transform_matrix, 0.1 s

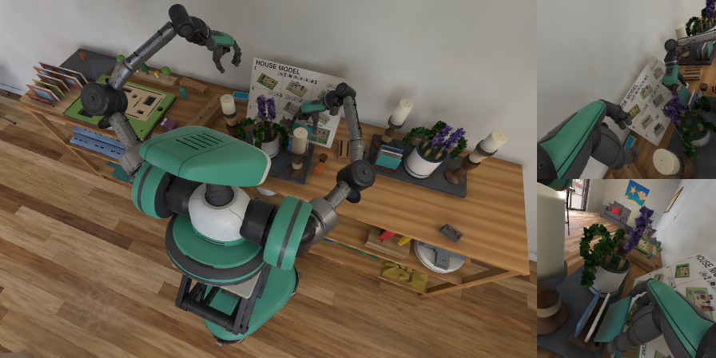R 577 -92 924, -23 12 -97, -3 99 13, 57, tips 15 -2 126, 15 93 126, 7 45 63, -10 42 56, -22 42 51. L 509 176 1200, 4 0 -100, -89 46 -4, 38, tips 15 -21 124, 24 -73 125, 6 -74 125, -10 -40 66, -22 -39 59. Base. Camera -168 -256 1815, 45 20 -87, 37 -93 -2
right matrix: -0.973 -0.030 -0.230 0.577 -0.058 0.991 0.117 -0.092 0.224 0.127 -0.966 0.924; gripper: 0.057; thumb: 0.015 -0.002 0.126; index: 0.015 0.093 0.126; middle: 0.007 0.045 0.063; ring: -0.010 0.042 0.056; little: -0.022 0.042 0.051
left matrix: -0.457 -0.889 0.037 0.509 -0.889 0.457 -0.005 0.176 -0.013 -0.035 -0.999 1.200; gripper: 0.038; thumb: 0.015 -0.021 0.124; index: 0.024 -0.073 0.125; middle: 0.006 -0.074 0.125; ring: -0.010 -0.040 0.066; little: -0.022 -0.039 0.059
base: 0.000 0.000 0.000

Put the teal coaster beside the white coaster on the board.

right matrix: -0.970 -0.028 -0.242 0.579 -0.058 0.991 0.119 -0.091 0.237 0.129 -0.963 0.922; gripper: 0.041; thumb: 0.015 0.016 0.127; index: 0.016 0.072 0.127; little: -0.021 0.041 0.052
left thumb: 0.015 -0.020 0.124; middle: 0.006 -0.073 0.125; ring: -0.010 -0.041 0.066; little: -0.021 -0.039 0.059
